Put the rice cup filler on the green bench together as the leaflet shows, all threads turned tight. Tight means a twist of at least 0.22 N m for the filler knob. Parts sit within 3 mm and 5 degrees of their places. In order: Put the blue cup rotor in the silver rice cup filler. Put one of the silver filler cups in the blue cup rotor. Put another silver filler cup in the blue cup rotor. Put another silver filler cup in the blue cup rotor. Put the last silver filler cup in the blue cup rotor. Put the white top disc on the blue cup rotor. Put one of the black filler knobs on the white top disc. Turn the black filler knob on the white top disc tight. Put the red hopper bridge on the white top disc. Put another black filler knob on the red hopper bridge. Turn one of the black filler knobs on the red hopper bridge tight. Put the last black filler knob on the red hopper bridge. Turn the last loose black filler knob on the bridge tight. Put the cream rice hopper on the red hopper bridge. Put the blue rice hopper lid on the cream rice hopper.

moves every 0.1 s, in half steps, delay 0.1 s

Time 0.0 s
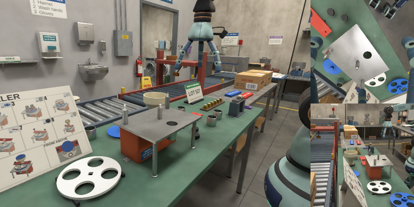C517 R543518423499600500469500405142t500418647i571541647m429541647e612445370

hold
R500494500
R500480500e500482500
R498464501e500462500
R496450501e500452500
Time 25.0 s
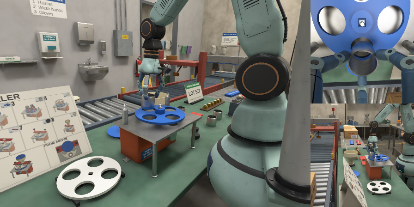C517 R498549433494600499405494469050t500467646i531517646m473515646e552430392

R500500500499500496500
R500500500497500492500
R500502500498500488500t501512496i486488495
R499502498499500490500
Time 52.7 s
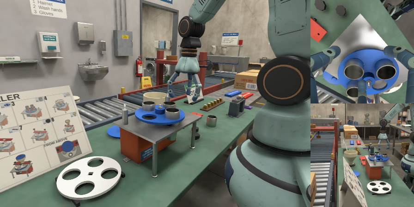C517 R537547431497600498454497411086t500449646i544525646m456525646e573427378

R562522580501538497500
R561524578501538497500
R558528575501538497500
R558530575503538497500
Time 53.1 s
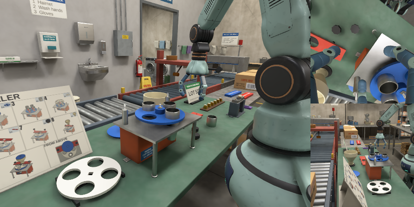C517 R550552448497600498431497427086t500449646i544525646m456525646e572429389

R557532573503538497500
R556534570501538497500
R555538572501538497500
R555542574501538497500
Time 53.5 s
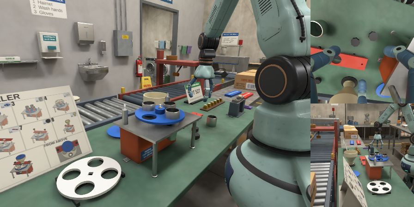C517 R563558463498600499414498450086t500449646i544525646m456525646e573434403

R557544573501536497500
R557548573501536497500
R557556571501538497500
R553564568502536499500
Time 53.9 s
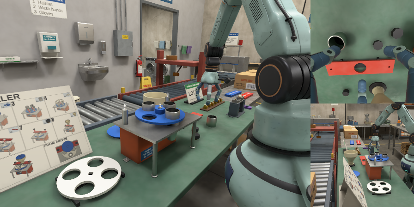C517 R575568479499600499403499476086t500449646i544525646m456525646e576443419

R546566560504530499500
R535564545503524497500
R520552527501518497500
R508540512502512499500
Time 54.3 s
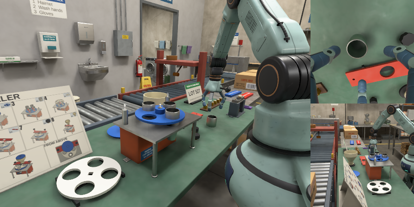C517 R585581492500600500400500499086t500449646i544525646m456525646e581455433

R501524504
hold
R500502500
R500500500
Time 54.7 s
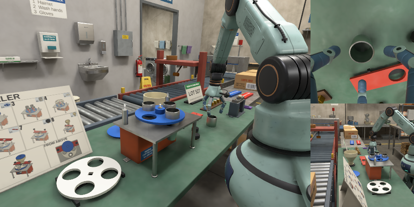C517 R587587494500600500400500504086t500449646i544525646m456525646e581459436

Rt500503500i498499500m502499500
R501506497t500505500i495497500m505497500
R504512494500502500500t500505500
R506520494t500505500i496497500m504498500
R505528496t500505500i496498500m504498500
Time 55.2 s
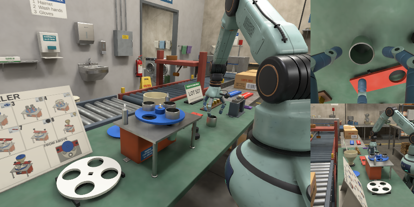C517 R587588493500600500400500505078t500453646i540523646m459524646e582459437

R503530497t500505500i496498500m504498500
R501528497t500505500i496498500m504498500
R500522500t500505500i496498500m504498500
R500516500t500504500i496498500m504498500
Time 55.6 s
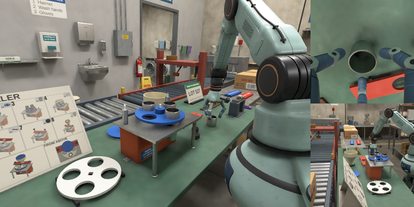C517 R588594492500600500400500505068t500459646i536521646m463521646e582463439

R500510500t500504500i496498500m504498500
Rt500504500i496498500m504497500
Rt500504500i496498500m504497500
Rt500504500i496498500m504497500
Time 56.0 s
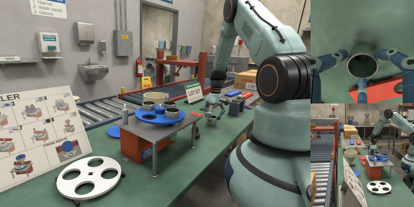C517 R588597492500600500400500505058t500464646i532519646m467519646e582464441

Rt500504500i496498500m504498500
Rt500499500i501500500m504498500
Rt500502499i497498499
Rt500507498i491494497m508495497
Rt500512496i485491495m512493495
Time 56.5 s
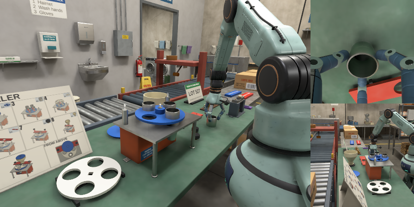C517 R588596492500600500400500505053t500466646i530518647m471517647e582464440

R500490500t500512497m513492495
R497476499
R487460486m512493496
R470446468
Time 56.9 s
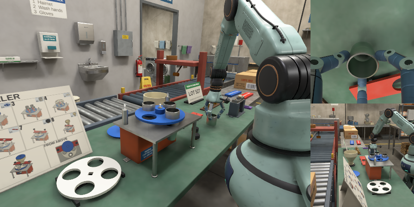C517 R587593492500600500400500505050t500467646i529517646m472516646e582462439

R453436457498502501500
R444430448
R440430443500502500500
R437430441500504500500
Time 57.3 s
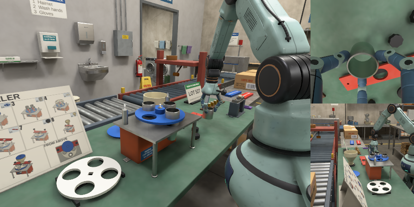C517 R577579482500600500400500506050t500467646i529517646m472516646e577451429

R437434441498504501500
R437434439498504501500
R434436438
R434438438498504501500
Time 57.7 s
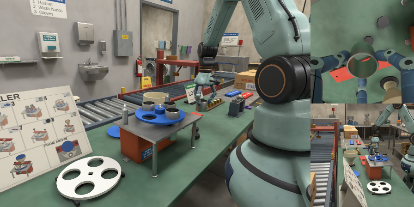C517 R563565469500600501400500509050t500467646i529517646m472516646e572439412

R433438436498504501500
R433440436498504501500
R432442437498504501500
R431444435498504501500
